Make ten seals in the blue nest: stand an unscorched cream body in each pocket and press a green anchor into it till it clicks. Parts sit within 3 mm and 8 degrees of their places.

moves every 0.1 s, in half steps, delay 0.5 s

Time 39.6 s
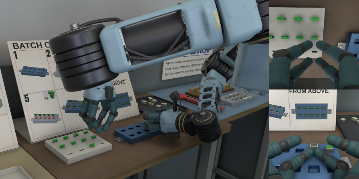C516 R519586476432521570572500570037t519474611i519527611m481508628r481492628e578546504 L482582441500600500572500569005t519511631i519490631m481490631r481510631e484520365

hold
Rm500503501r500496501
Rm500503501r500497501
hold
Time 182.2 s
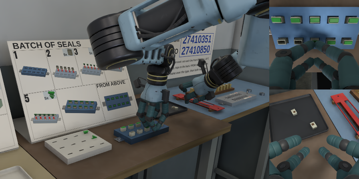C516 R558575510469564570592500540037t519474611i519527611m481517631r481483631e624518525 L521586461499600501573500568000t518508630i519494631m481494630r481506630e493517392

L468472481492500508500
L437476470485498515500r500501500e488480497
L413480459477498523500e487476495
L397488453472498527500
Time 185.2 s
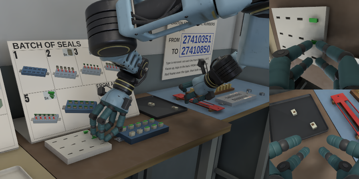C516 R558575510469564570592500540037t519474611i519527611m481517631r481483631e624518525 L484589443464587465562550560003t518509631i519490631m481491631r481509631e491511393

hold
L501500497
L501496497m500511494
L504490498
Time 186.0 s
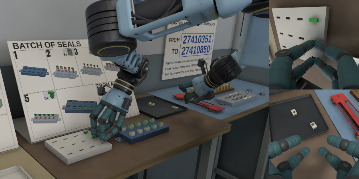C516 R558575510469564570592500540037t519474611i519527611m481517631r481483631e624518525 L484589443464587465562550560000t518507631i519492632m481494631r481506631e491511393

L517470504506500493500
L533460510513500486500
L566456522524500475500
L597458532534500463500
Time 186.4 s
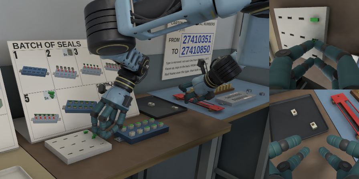C516 R558575510469564570592500540037t519474611i519527611m481517631r481483631e624518525 L484587444464587466562550560000t518507631i519492632m481494630r481506631e491510393

L618470541540500457500
L623482543542500456500
L605500536536500463500
L576512526525500472500
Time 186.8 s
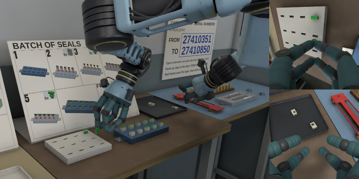C516 R558575510469564570592500540037t519474611i519527611m481517631r481483631e624518525 L488581445468590470565544562000t518507631i519492632m481494630r481506631e489508390

L545514513514500483500
hold
hold
hold
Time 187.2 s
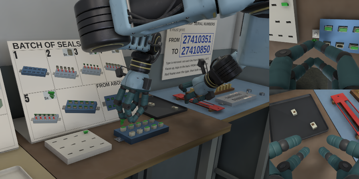C516 R558575510469564570592500540037t519474611i519527611m481517631r481483631e624518525 L505576452487599489571517568000t518507631i519492632m481494630r481506631e488509387

hold
L499510498502500499500
L500520500
L500524500
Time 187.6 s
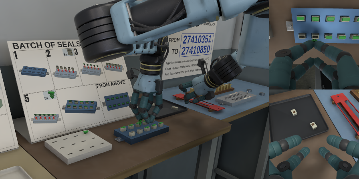C516 R558575510469564570592500540037t519474611i519527611m481517631r481483631e624518525 L515578456499600500572501569000t518507631i519492632m481494630r481506631e489513385

L502518499
L501512497
L501510497
L501510497
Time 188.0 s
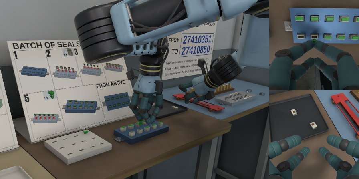C516 R558575510469564570592500540037t519474611i519527611m481517631r481483631e624518525 L515580456500600500572500569000t518507631i519492632m481494630r481506631e489513385

L501508497
L501506497
hold
hold
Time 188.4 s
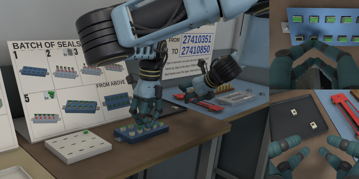C516 R558575510469564570592500540037t519474611i519527611m481517631r481483631e624518525 L515582456500600500572500569000t518507631i519492632m481494630r481506631e489514385

hold
L499506498500502500500
L499512498
L499518498
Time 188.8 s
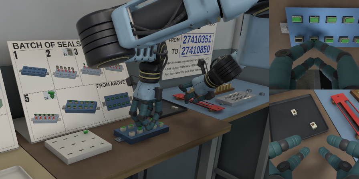C516 R558575510469564570592500540037t519474611i519527611m481517631r481483631e624518525 L515584456500600500572500569000t518507631i519492632m481494630r481506631e490515385

L501518497
hold
L501510497
hold
L501508497
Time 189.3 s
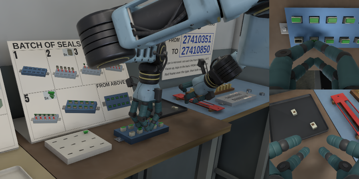C516 R558575510469564570592500540037t519474611i519527611m481517631r481483631e624518525 L515585456500600500573500568000t518507631i519492632m481494630r481506631e490516385

hold
hold
L501500497497500499500t500493497i500512494m500510495r500490495
L499494498t500497499i500506497m500504498r500496498
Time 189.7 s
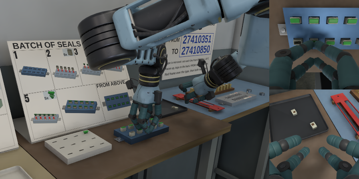C516 R558575510469564570592500540037t519474611i519527611m481517631r481483631e624518525 L515586456500600501573500568000t518507631i519492631m481494630r481506631e490516385

L499486498t500502500i500499499m500498500r500502500
L497478499t500503500i500497500m500496500r500505500
L484472494t500503500
L465470489
L430472484
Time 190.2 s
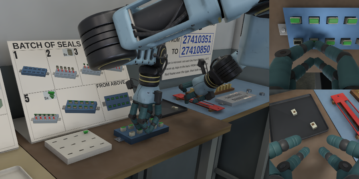C516 R558575510469564570592500540037t519474611i519527611m481517631r481483631e624518525 L515586456500600500573500568000t518507631i519493631m481494630r481506631e490516385

L403478481499498498500
L383486476
L376490475
L375498473
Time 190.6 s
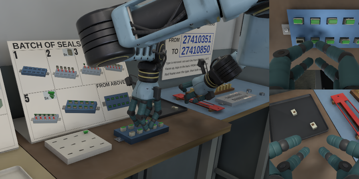C516 R558575510469564570592500540037t519474611i519527611m481517631r481483631e624518525 L513582456500600500573500568004t518510631i519490631m481491630r481510631e489514384

L380504473
L401512477
L428518483499498503500
L461514491
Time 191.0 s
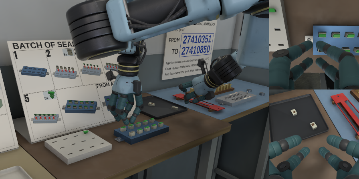C516 R558575510469564570592500540037t519474611i519527611m481517631r481483631e624518525 L497579453501600499572500569004t518510631i519490631m481490630r481511631e486511380

hold
hold
L501500497
hold
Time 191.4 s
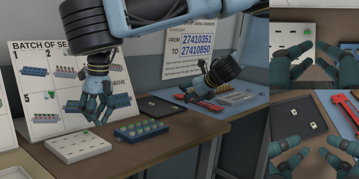C516 R558575510469564570592500540037t519474611i519527611m481517631r481483631e624518525 L478581449501600499572500569004t518510631i519490631m481490630r481511631e484508375

hold
L504512498502500499500
L506522499503502501500
L506528499
L504524498
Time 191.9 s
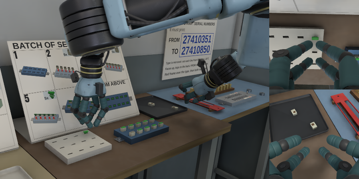C516 R558575510469564570592500540037t519474611i519527611m481517631r481483631e624518525 L475582449500600499572501570004t518510631i519490631m481490630r481511631e485509376

L501518497
L501512497
L501508497
hold
hold
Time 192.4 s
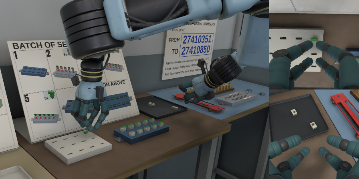C516 R558575510469564570592500540037t519474611i519527611m481517631r481483631e624518525 L475585449500600500572500569004t518510631i519490631m481490630r481511631e485510376

hold
Lt500496500i500505500m500503500r500496500
hold
Lt500496500i500505500m500504500
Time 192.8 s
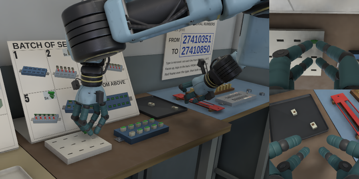C516 R558575510469564570592500540037t519474611i519527611m481517631r481483631e624518525 L475588449500600500572500569004t518510631i519490631m481490630r481511631e486511376

Lt500501501i500504500m500504501r500496501
Lt500499500i500503499m500501500r500499500
Lt500495498i500507496m500505497r500494497
Lt500492496i500512494m500510494r500489494
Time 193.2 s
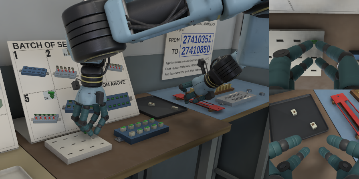C516 R558575510469564570592500540037t519474611i519527611m481517631r481483631e624518525 L475588449500600500572500569001t518509631i519491631m481491630r481509631e486511376

Lt500491496i500513493m500511494r500488494
L501498497
L501492497
L502486499
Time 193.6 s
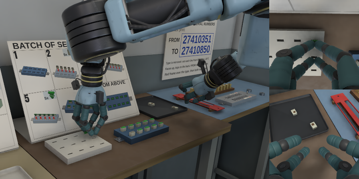C516 R558575510469564570592500540037t519474611i519527611m481517631r481483631e624518525 L475588449500600500572500569000t518508631i519493631m481493631r481507631e486511376

L502478499
L502476499
L501478497
L510474498
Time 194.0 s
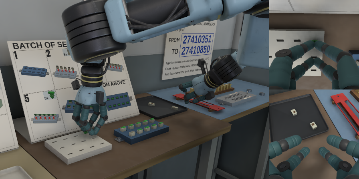C516 R558575510469564570592500540037t519474611i519527611m481517631r481483631e624518525 L475588449500600500572500569000t518508631i519493631m481494630r481506630e486511376

L526466500
L557460502
L596460505
L626468505
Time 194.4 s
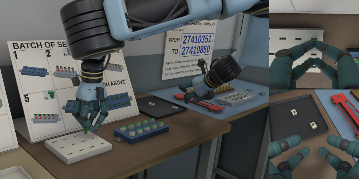C516 R558575510469564570592500540037t519474611i519527611m481517631r481483631e624518525 L475584449500600500572500569000t518508631i519493631m481494630r481506630e485509375

L644482506
L634496503
L607512502501500497500
L568516501
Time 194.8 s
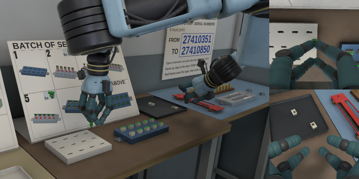C516 R558575510469564570592500540037t519474611i519527611m481517631r481483631e624518525 L481579449500600500572500569000t518508631i519493631m481494630r481506630e484508374

L535512500
hold
hold
hold
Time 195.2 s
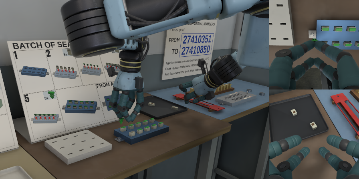C516 R558575510469564570592500540037t519474611i519527611m481517631r481483631e624518525 L503576450499600500572501569000t518508631i519493631m481494630r481506630e485509376

L503510497
L503522497498500501500
L503524497
L501518497
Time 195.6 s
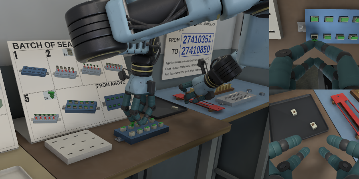C516 R558575510469564570592500540037t519474611i519527611m481517631r481483631e624518525 L509578451500600501572499569000t518508631i519493631m481494630r481506630e486511378

L501512497
L501510497
L501510497
L501510497
hold
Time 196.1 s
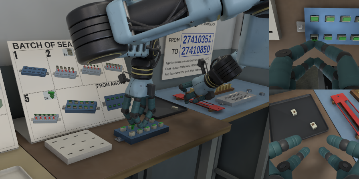C516 R558575510469564570592500540037t519474611i519527611m481517631r481483631e624518525 L510581450500600500572500569000t518508631i519493631m481494630r481506630e487513379

hold
hold
hold
L501506497
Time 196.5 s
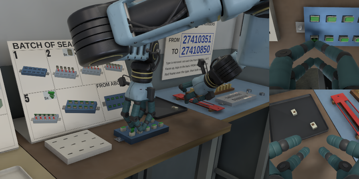C516 R558575510469564570592500540037t519474611i519527611m481517631r481483631e624518525 L510583450500600500572500569000t518508631i519493631m481494630r481506630e487513379

L502514499502502499500
L502520499
L499518498
L499512498
hold
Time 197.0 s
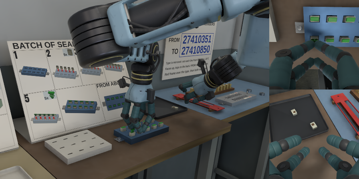C516 R558575510469564570592500540037t519474611i519527611m481517631r481483631e624518525 L510584450500600500572500569000t518508631i519493631m481494630r481506630e487514379

hold
L501508497
hold
hold
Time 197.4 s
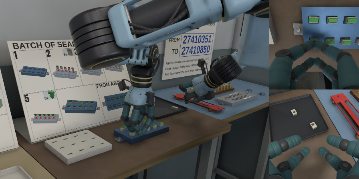C516 R558575510469564570592500540037t519474611i519527611m481517631r481483631e624518525 L510586451500600501573499568000t518508631i519493631m481494630r481506630e488515379

L501500497t500493497i500512495m500509496r500491496
L502492499t500497498i500506497m500503498r500496498
L502486499t500501500i500499500m500497501r500502500
L502476499t500503500i500497500m500496501r500505501
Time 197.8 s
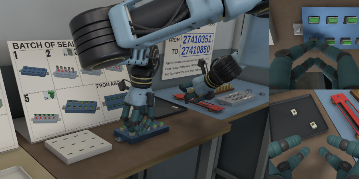C516 R558575510469564570592500540037t519474611i519527611m481517631r481483631e624518525 L510586451500600501573499568000t518507631i519493631m481494630r481506630e488515379

L501464497i500496501
L501456497i500497500
L499456498i500499500r500501500
L499464498m500499500e496492500
